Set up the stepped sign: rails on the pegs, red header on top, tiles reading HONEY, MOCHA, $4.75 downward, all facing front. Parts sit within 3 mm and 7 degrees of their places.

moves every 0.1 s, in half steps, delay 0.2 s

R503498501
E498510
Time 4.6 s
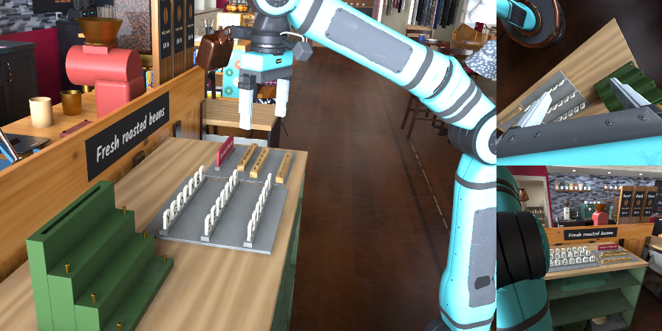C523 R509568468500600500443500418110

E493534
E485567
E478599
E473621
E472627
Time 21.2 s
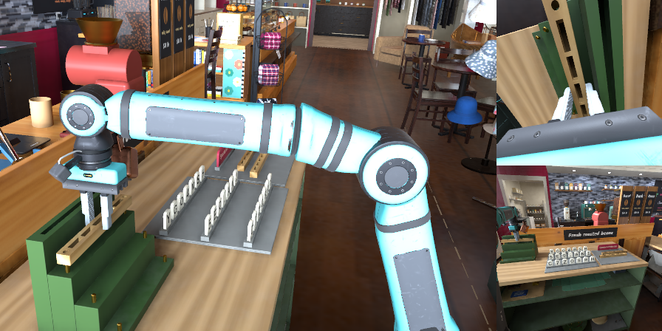C523 R430621456500600500402500519025

R502510500500500500500
R502510502
R502512502
R504512501
R504512499
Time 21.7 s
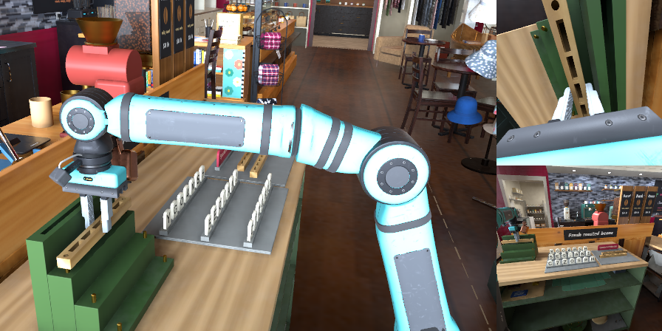C523 R430623456500600500402500518025

R504512499
hold
hold
hold
R502498502500500500510
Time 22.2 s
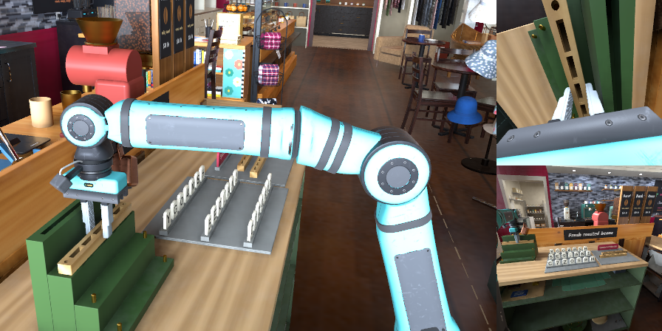C523 R430626456500600500402500518025

R502498502500500500504
hold
hold
hold
R504486499
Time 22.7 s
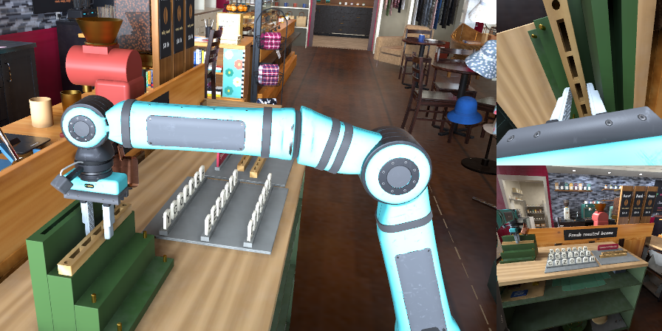C523 R430627456500600500402500518029

R504472499
R508460509
R517456523
R534460553
R550468582
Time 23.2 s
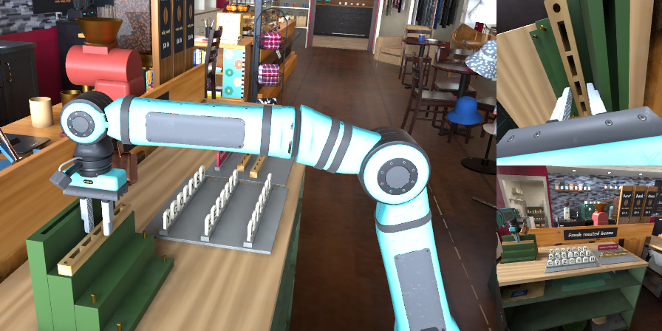C523 R430624456500600500402500518029

R563480608
R569492621
R570502627
R569506632
R569510632
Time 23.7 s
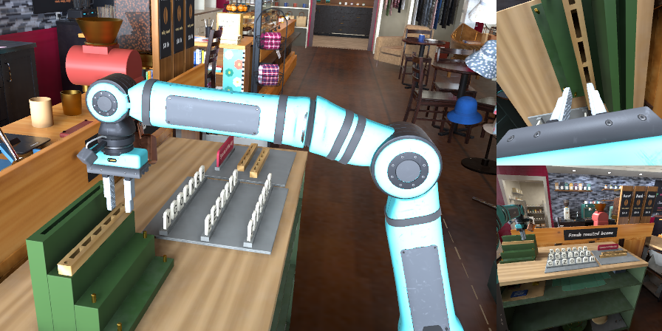C523 R439619472500600500402500518029

R567512632
R567514632
R565516634
R563518635
R563518635502502500507
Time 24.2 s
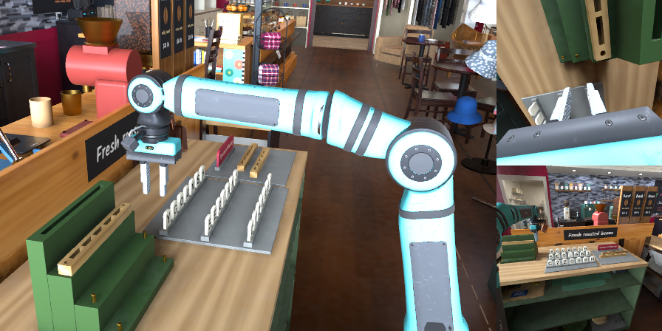C523 R452621498500600500402500518029

R561520633
R561520633
R560520635
R559520635
R559522635
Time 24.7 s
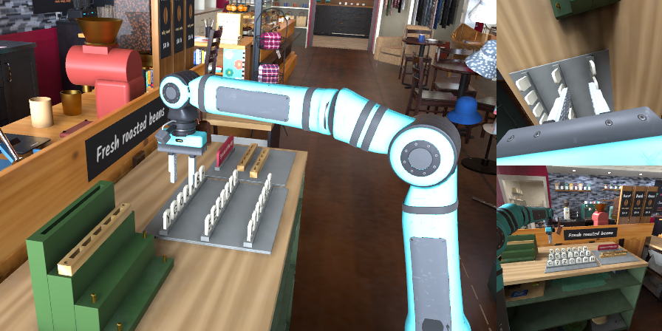C523 R464625524500600500402500519036

R557522636
R557524636
R556524634500500500500
R556524634
R556524634
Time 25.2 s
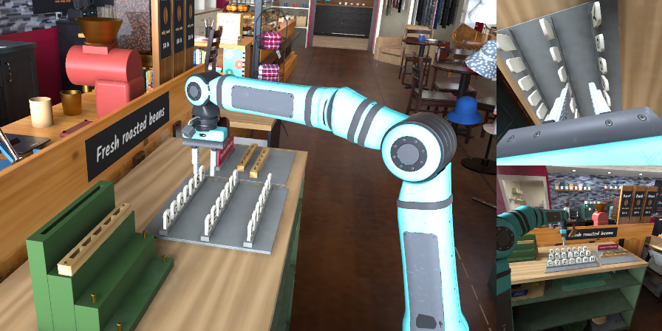C523 R475630551500600500402500519036

R556526634
R556524634
R556524634
R556526634502502500500
R556526634
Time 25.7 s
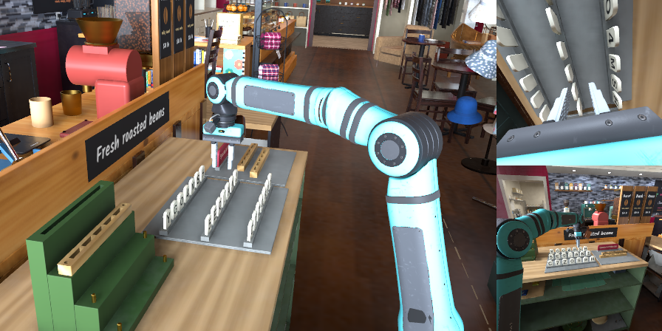C523 R486635578500600499402500519036

R556526632
R557526632
R557526631
R557526631
R557526631
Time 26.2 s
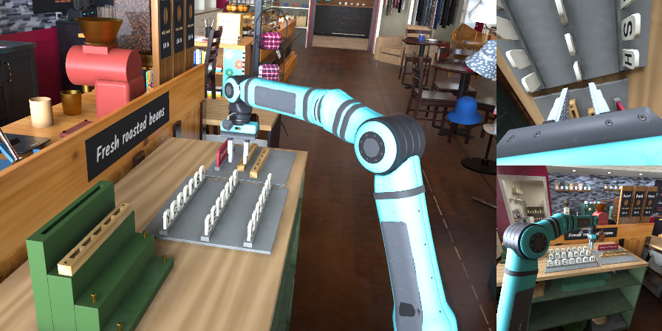C523 R497641605500600499402500520036

R556526629
R558528629
R554528620
R550526606
R540522580
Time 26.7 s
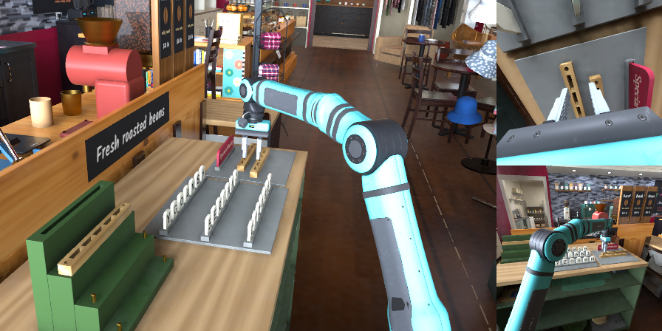C523 R508646632500600499402500520036

R529516555
R518510531
hold
hold
hold
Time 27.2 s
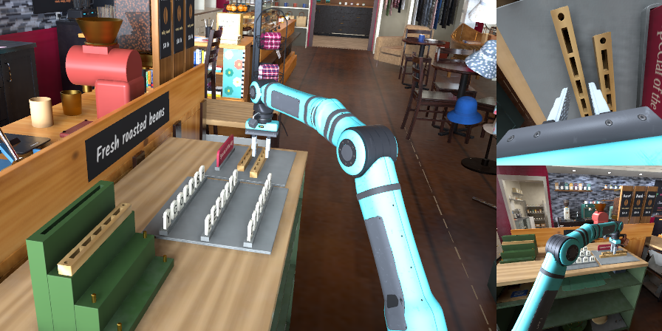C523 R515651648500600500402500520036

hold
hold
hold
R499496496
R497496495
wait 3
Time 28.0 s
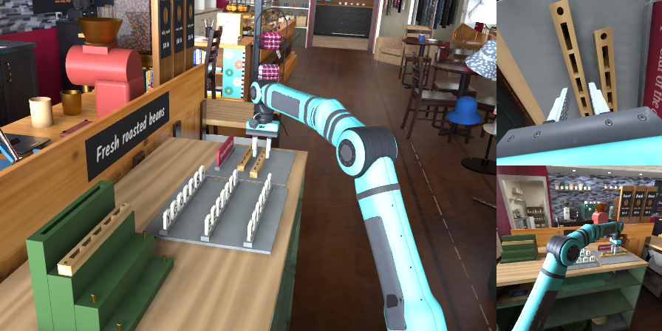C523 R516652649500600500402500520036

R501508496
R501518496
R501524496
R500522498
R500518498
R500512498
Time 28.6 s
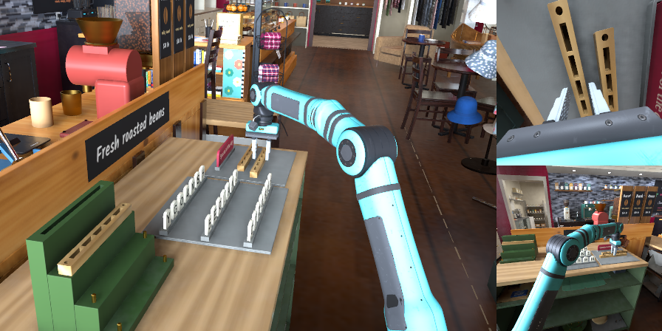C523 R516654648500600500402500520036

hold
hold
hold
R502498498500500500464
hold
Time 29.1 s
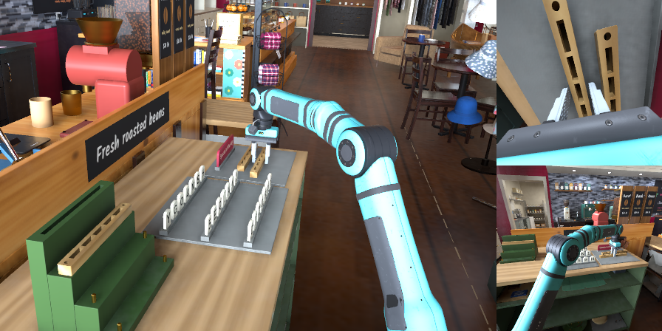C523 R515657648500600500402500520036

hold
hold
R501490496
R500478492
R496462472
R490448441
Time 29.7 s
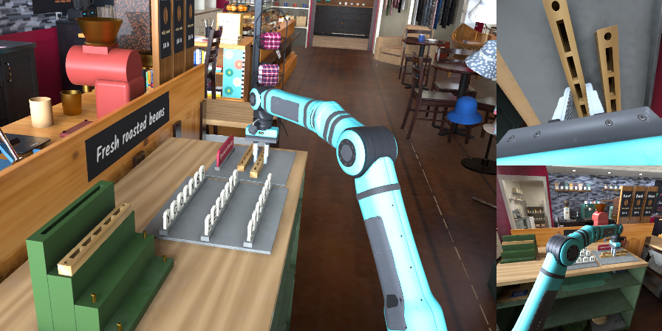C523 R516657648500600500402500520025

R483442405
R478444380
R473450365
R470458359
R467464356
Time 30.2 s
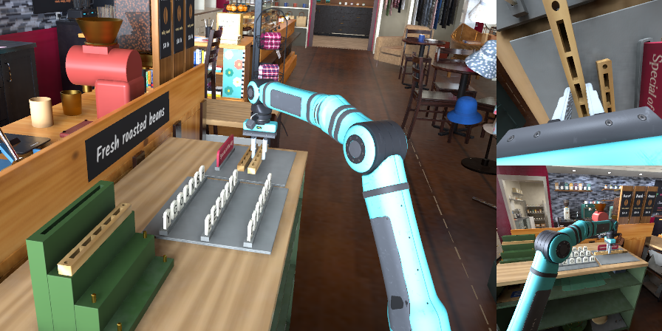C523 R513648634500600500402500520025

R464468354
R462470355
R458472353
R457476356
R454478354
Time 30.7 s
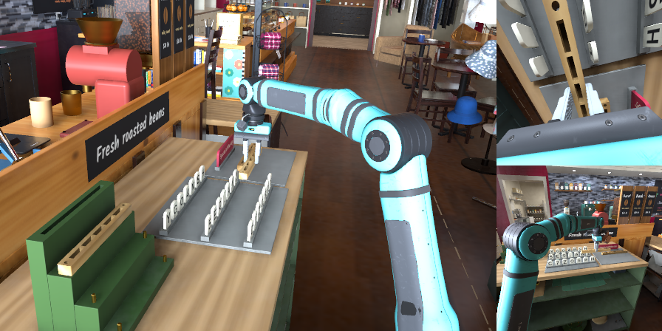C523 R506641606500600500402500520025

R455478356
R452480355
R451480357
R448482355
R447484358500498500500
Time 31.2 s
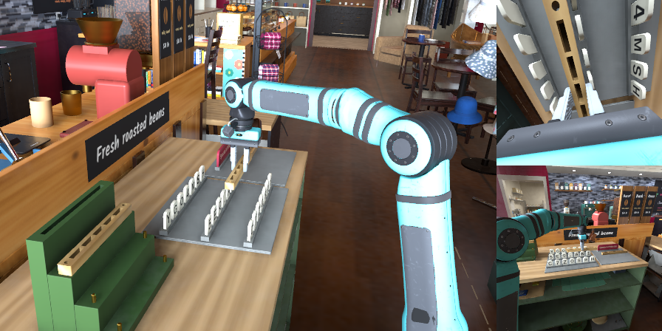C523 R496638577500600500402500520025

R445484358
R445486358
R443486358
R444486358
R442486361
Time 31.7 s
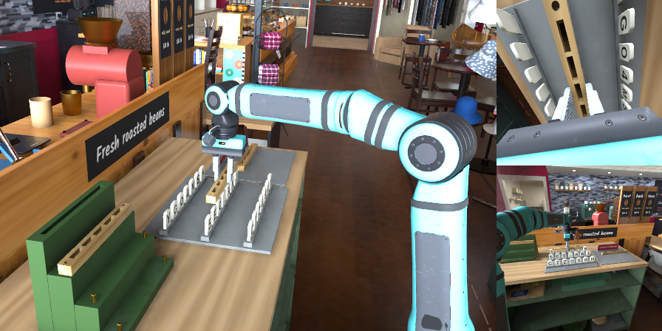C523 R485635549500600501402500519025

R440486361
R440486361
R440488361
R438488361
R438490361
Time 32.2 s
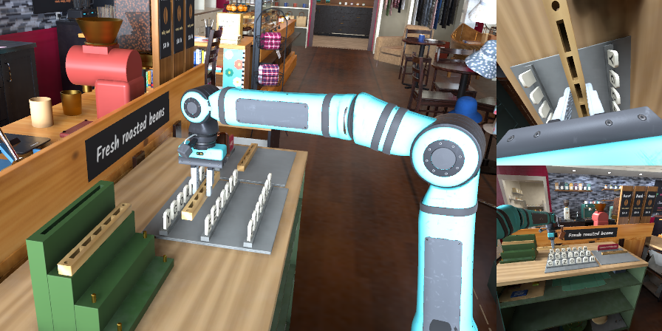C523 R474633522500600501402500519025

R436490362
R437490364498498500500
R435490364
R435490364
R435492364
